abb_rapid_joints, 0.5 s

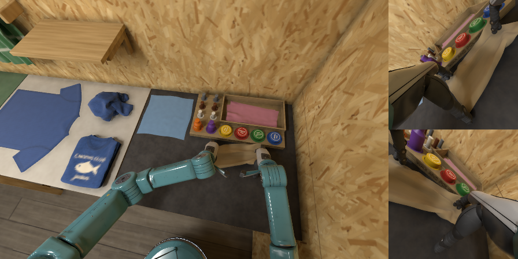R joints 65 13 -38 69 27 -73 19, 688 -131 16, 0 -1 -100, 98 20 0, 96, tips 15 -12 123, 21 105 125, 4 106 125. L joints 66 7 -55 80 14 -91 63, 629 55 16, 0 0 -100, -97 -24 0, 96, tips 15 13 123, 21 -106 124, 4 -106 125. Torso joints 215. Base. Camera 373 -38 781, 40 27 -88, 46 -89 -6
T_ROB_R: MoveAbsJ [64.8,12.7,-38.1,69.5,26.6,-72.7,18.8], vmax, fine, tool0;
T_ROB_R: g_MoveTo 96.0;
T_ROB_R: Set_thumb [14.9,-12.5,122.9];
T_ROB_R: Set_index [20.6,104.7,124.5];
T_ROB_R: Set_middle [3.9,106.1,125.3];
T_ROB_L: MoveAbsJ [66.2,7.1,-55.1,79.8,13.5,-91.3,63.1], vmax, fine, tool0;
T_ROB_L: g_MoveTo 96.0;
T_ROB_L: Set_thumb [15.1,12.5,122.9];
T_ROB_L: Set_index [21.1,-105.8,124.2];
T_ROB_L: Set_middle [4.1,-106.1,125.3];
Set_torso [214.6];
Set_base [0.0,0.0,0.0];

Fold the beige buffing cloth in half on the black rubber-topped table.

T_ROB_R: MoveAbsJ [65.2,12.4,-38.1,68.8,26.6,-72.5,18.7], vmax, fine, tool0;
T_ROB_R: g_MoveTo 95.9;
T_ROB_R: Set_thumb [15.0,-12.9,123.0];
T_ROB_R: Set_index [20.6,106.5,124.3];
T_ROB_R: Set_middle [4.2,108.5,125.8];
T_ROB_L: MoveAbsJ [66.3,7.1,-55.0,80.1,13.6,-91.7,63.0], vmax, fine, tool0;
T_ROB_L: Set_thumb [15.2,12.5,123.0];
T_ROB_L: Set_index [21.1,-105.7,124.4];
T_ROB_L: Set_middle [4.6,-104.7,125.7];
Set_base [0.2,0.0,0.0];
